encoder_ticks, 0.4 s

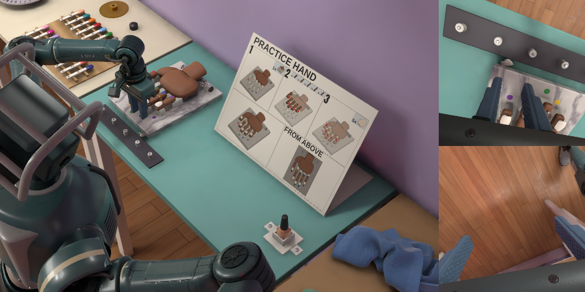R joints 117 28 68 110 65 90 38, 57 -590 950, 0 0 -100, 0 100 0, 110. L joints 77 87 -66 125 -85 100 -120, 331 371 866, 0 1 -100, -37 93 1, 27. Torso joints 251. Base. Camera 32 -912 2045, 27 65 -72, 91 -41 -3
3378,2366,2824,3296,2788,3067,2479,110,2921,3033,1293,3467,1080,3181,681,27,251,0,0,2048

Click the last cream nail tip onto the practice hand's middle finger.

3378,2366,2824,3296,2788,3067,2479,110,2878,3038,1264,3509,1046,3122,730,27,251,0,0,2048
